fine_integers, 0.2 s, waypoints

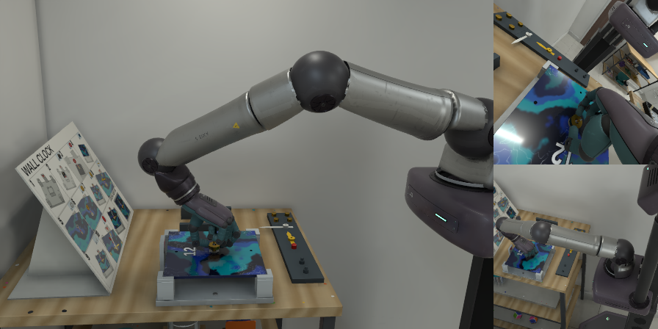R 553 -83 901, 0 0 -100, -100 7 0, 11, tips 18 29 106, 18 64 108, 7 45 65, -10 42 58, -22 41 53. Base. Camera 599 789 1352, -12 -95 -28, -99 11 4
55322,-8336,90139,21381,-22996,-39,1061,1811,2885,10626,1782,6415,10776,652,4477,6503,-972,4198,5787,-2177,4149,5274,0,0,0

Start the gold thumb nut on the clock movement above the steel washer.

55317,-8281,89684,21389,-23008,-30,0,1781,3109,10517,1861,5934,10554,652,4466,6538,-976,4208,5763,-2140,4130,5301,-19,-16,0
